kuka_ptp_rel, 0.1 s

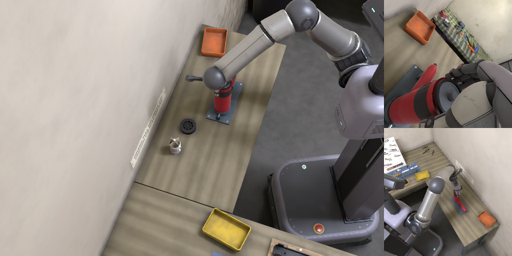R joints 142 4 16 89 -38 -86 149, 470 -184 165, 0 0 -100, -52 -85 0, 71, tips 13 -2 105, 18 81 106, 3 81 106, -10 81 102. Torso joints 712. Camera 627 664 1480, -3 -47 -88, -99 11 -3

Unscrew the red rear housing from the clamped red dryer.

GRIP(65.4)
SET_thumb({thumb_x 0.0, thumb_y 4.0, thumb_z 0.0})
SET_index({index_x 0.0, index_y -3.2, index_z 0.0})
SET_middle({middle_x 0.0, middle_y -3.8, middle_z 0.0})
SET_ring({ring_x 0.0, ring_y -4.2, ring_z 0.0})
